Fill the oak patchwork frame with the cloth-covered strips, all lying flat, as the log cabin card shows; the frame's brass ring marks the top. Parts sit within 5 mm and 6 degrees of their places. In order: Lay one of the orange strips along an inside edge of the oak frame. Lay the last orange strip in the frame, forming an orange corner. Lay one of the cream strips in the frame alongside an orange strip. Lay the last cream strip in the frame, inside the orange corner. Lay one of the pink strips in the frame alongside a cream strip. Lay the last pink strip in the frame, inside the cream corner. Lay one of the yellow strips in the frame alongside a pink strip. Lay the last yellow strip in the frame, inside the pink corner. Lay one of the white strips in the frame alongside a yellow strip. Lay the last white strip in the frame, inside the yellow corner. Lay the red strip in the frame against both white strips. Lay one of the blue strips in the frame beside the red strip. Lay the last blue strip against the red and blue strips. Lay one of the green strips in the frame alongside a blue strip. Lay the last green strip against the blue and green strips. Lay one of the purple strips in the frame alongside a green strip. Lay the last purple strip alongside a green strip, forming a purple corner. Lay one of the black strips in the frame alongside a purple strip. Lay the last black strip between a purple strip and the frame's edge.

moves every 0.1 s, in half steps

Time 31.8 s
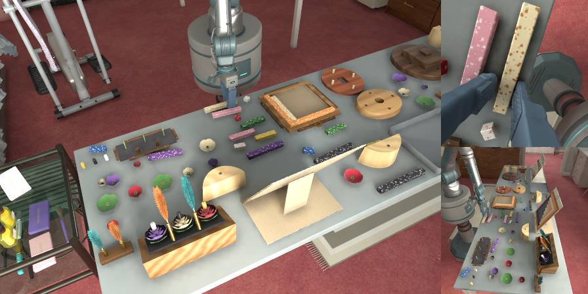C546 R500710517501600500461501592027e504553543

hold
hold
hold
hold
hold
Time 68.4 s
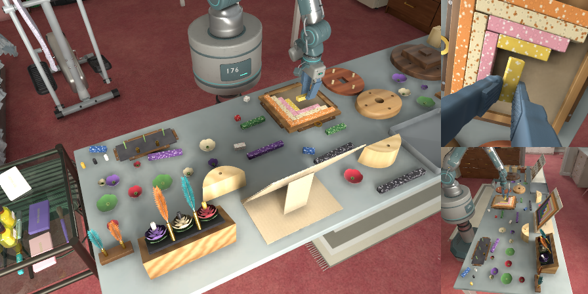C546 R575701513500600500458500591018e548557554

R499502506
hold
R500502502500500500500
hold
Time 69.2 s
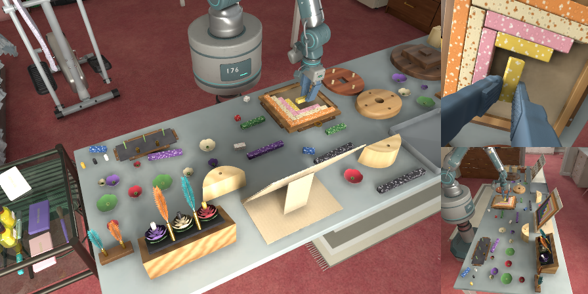C546 R576704513500600500457499590018e549559552

R495540497
R494528499
R498514500498500500510
R500506502498500500504
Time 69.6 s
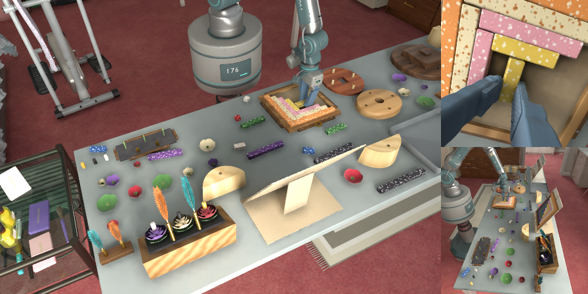C546 R575709512500600500457500590019e551562550

hold
R503502504
R501496504
R492490499
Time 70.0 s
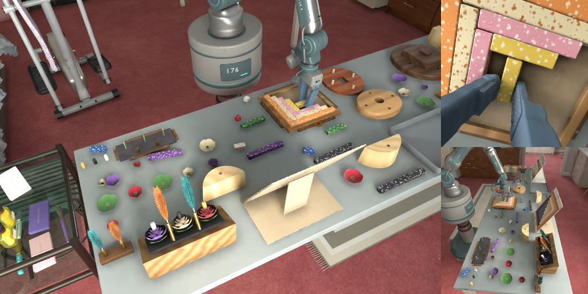C546 R574708512500600500457500590023e551562550

R486484492
R496488480
R509498474
R514504475
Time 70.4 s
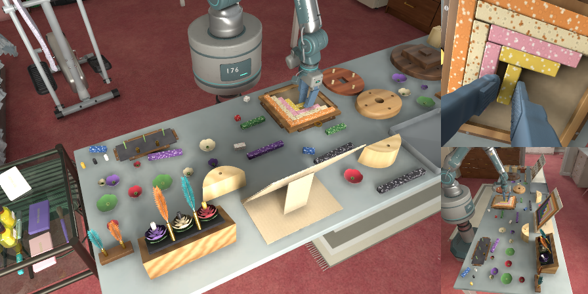C546 R574706508500600500457500590023e549561549

R511502482
R506500491
R505502495
R504502499
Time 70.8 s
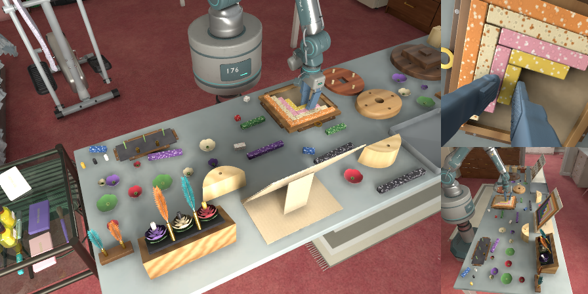C546 R575706506500600500457500590023e549562548

hold
hold
hold
R499502506
R498498511
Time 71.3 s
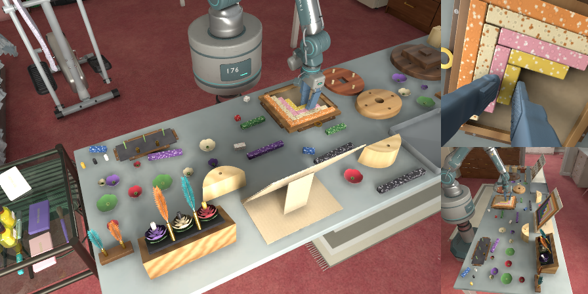C546 R575706506500600500457500590023e549562548

R498484511
R497470505500500500504
R474462482500502500500
R446464461502504500500
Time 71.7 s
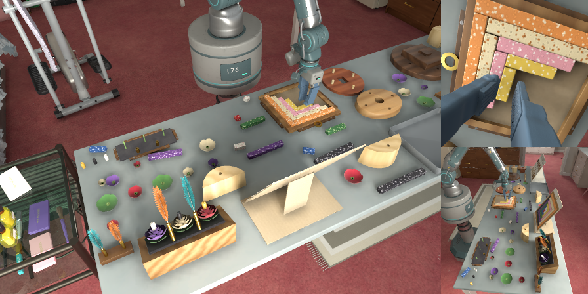C546 R572701506500600499458500591023e546559550

R423470445500506500500
R414480441500508502500
R413490437500508502500
R413498435500508502500
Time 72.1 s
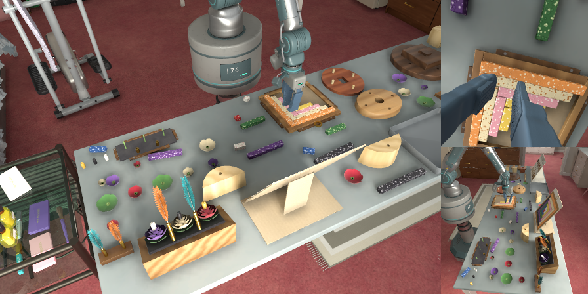C546 R555696493501600501462500593027e534557546

R411502435498508502500
R409502437498508502500
R409502437498508502500
R411502435498508502500
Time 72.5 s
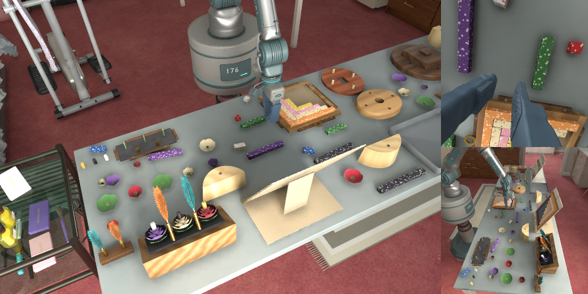C546 R534696477501600501468500595027e524559539

R411504435498508502500
R411506435498508502500
R416512440498508502500
R423514445498508502500
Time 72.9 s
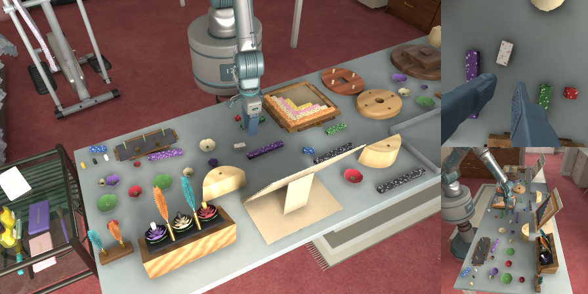C546 R518697465500600500473500596027e514564532

R441514458
R460510471498504500500
R483504487
R496502499
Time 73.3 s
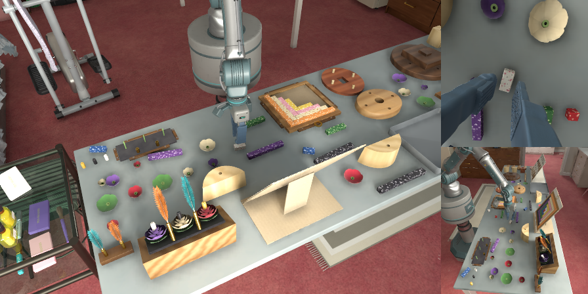C546 R508699457501600500476500597027e509568528

hold
hold
R500520502
R498538500
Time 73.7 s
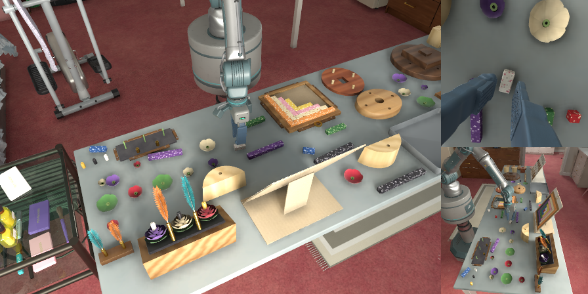C546 R508700458500600500476500597027e509568527

R498546500500498502500
R500538500
R502532502500500500500
R502524502500500500486
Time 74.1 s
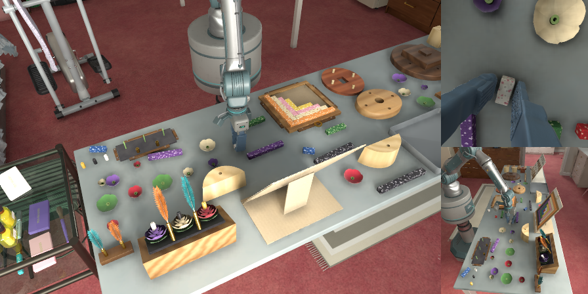C546 R508709457500600500475500597027e509573523

R502514502
hold
hold
hold
hold
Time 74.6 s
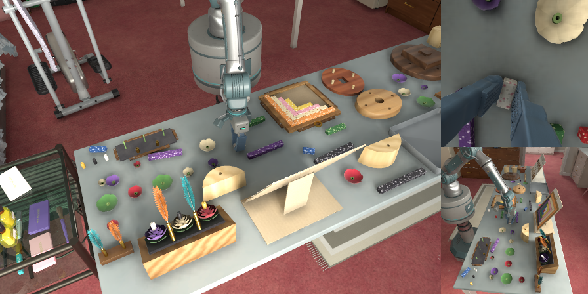C546 R508710457500600500475500597018e509575523

R503498504500502500500
R510474510500506500500
R522448522500512500500
R546440542498526500500
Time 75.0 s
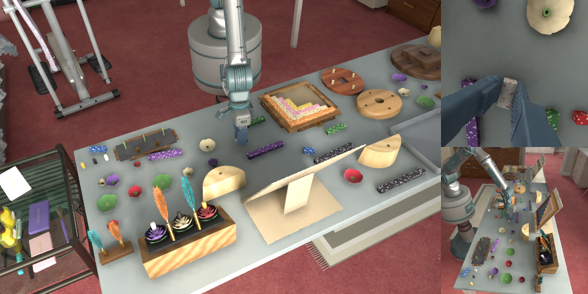C546 R511703460500600500481500598018e510570526

R568450563500540500500
R583466574502548500500
R585478578502550500500
R585492578502550500500
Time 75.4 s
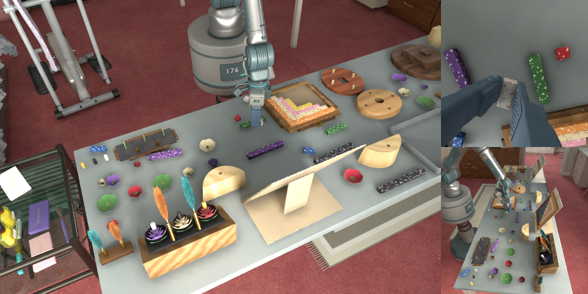C546 R527696475499600499516501599018e518560537

R586500580502552498500
R588504579502552498500
R588502579502552498500
R588502579502552498500
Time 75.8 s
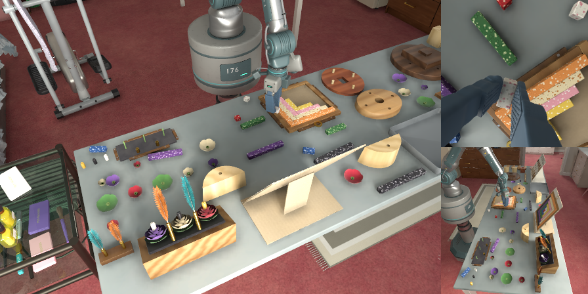C546 R542696489499600499547501588018e528555545

R588504581502552498500
R588508579502552498500
R588512579502550498500
R583520574502546498500
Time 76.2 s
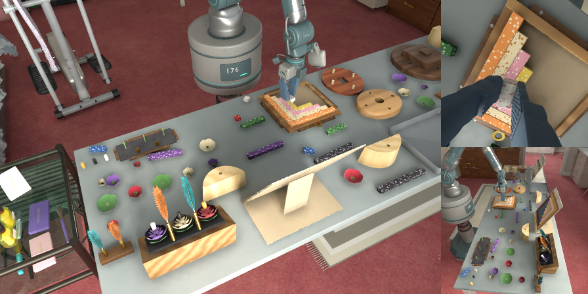C546 R562697508500600499579501561018e538553552

R573524566502542500500
R554522549502532500500
R537516534502522498500
R519508517
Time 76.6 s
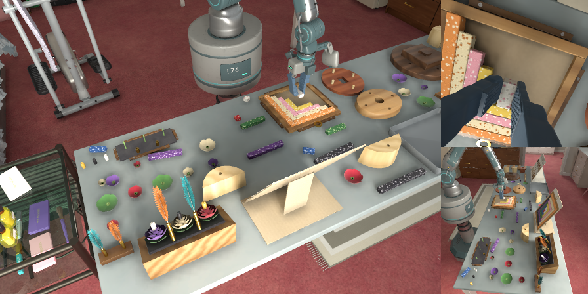C546 R571701517500600500590500543018e546555556

hold
R502502502500500500500
hold
hold
R508514486
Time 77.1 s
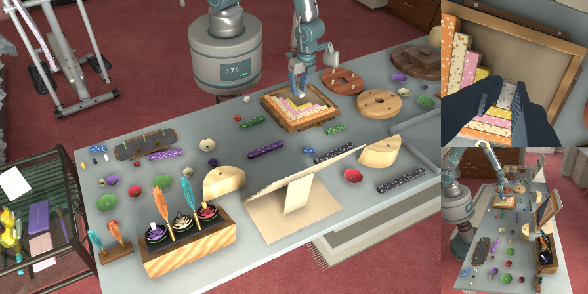C546 R572701517500600500590500543018e546555556

R513528471
R513538473
R509536484
R505524495
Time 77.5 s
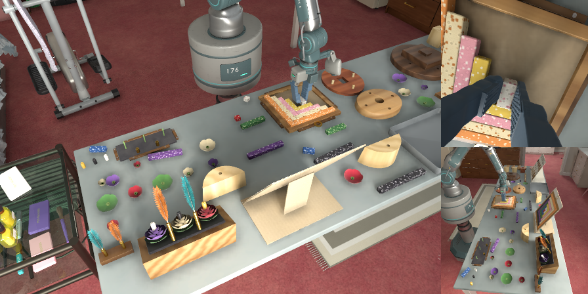C546 R574707512500600501590500543018e549561550

R502512500500500500510
R502504502500500500504
hold
hold
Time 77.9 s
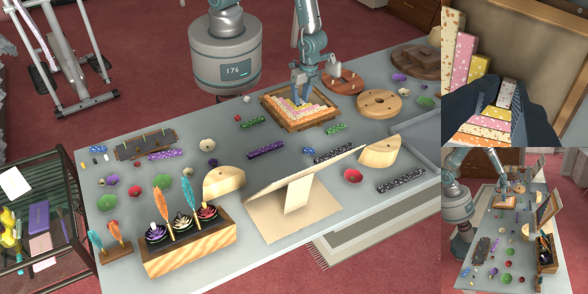C546 R574708512500600500590500543023e550562549

hold
R500494502
R498486502
R487488496
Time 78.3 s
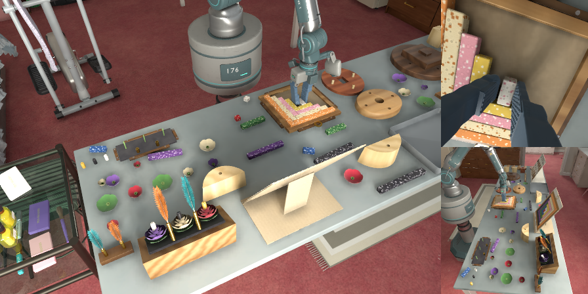C546 R573706512500600500590500543022e549561550

R478496492
R478502490
R484502493
R491502498
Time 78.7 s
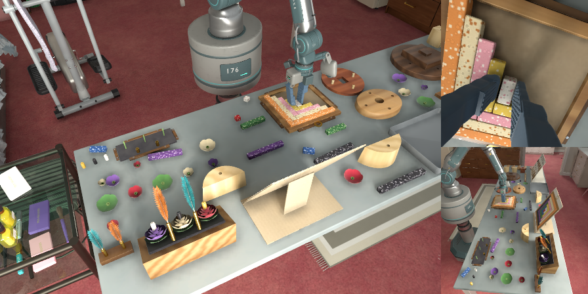C546 R569706510500600501590499543022e546560549

R496500499
hold
hold
hold
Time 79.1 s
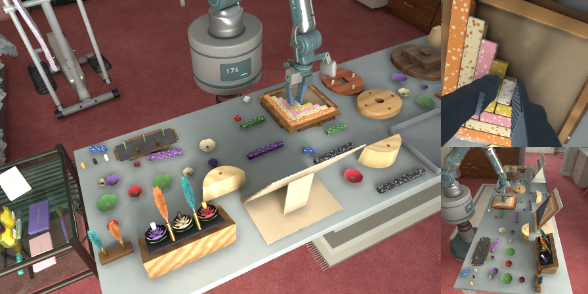C546 R568706510500600501590500543022e546560549

R507502505
R511500506
R511486506
R501470506498498500505
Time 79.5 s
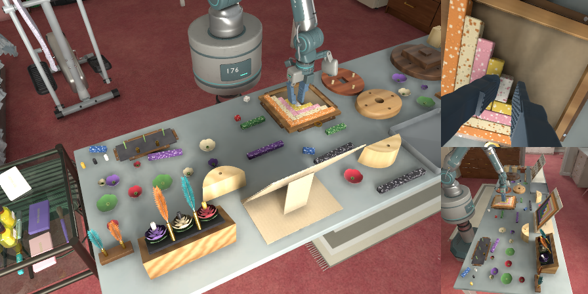C546 R570704510500600500590500543022e546559550

R476462511498490500500
R446466518500480502500
R423474522500472502500
R411482526500466502500
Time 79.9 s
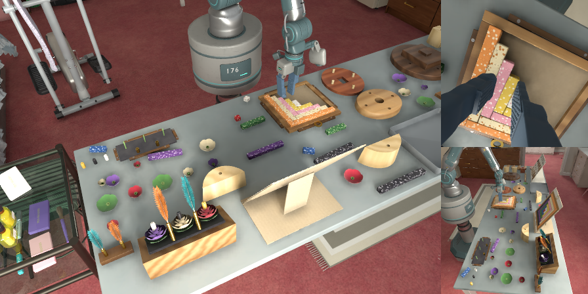C546 R557697513500600500582500557027e538552555

R408490529500464502500
R406498529500464502500
R407506527500464502500
R407510527500466502500
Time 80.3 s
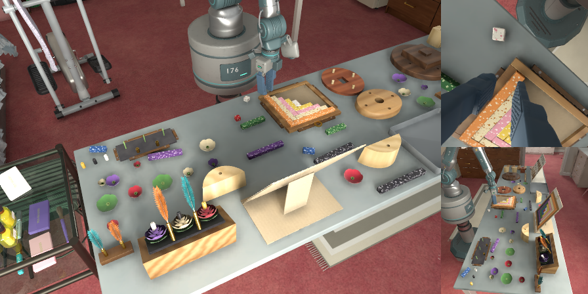C546 R537697519501600500564499576027e527547557

R416514528500468502500
R427514524498472502500
R446512518499480504500
R466508512501488504500
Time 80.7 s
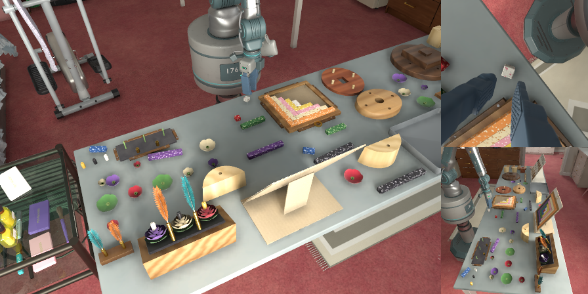C546 R523699523501600500550500587027e519546556

R485506507500494502500
hold
hold
hold
